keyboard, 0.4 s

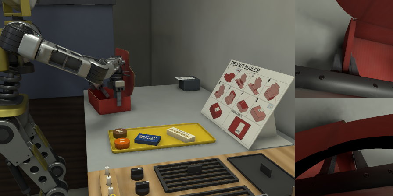R -155 417 1334, 1 100 -5, 39 -5 -92, 38. L -243 436 1549, 51 83 22, 39 0 -92, 9. Base. Camera 465, 0 28 96, 100 1 0

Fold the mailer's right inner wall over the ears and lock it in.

R> d4 f16 s11 i2 j1 x38 L> x9
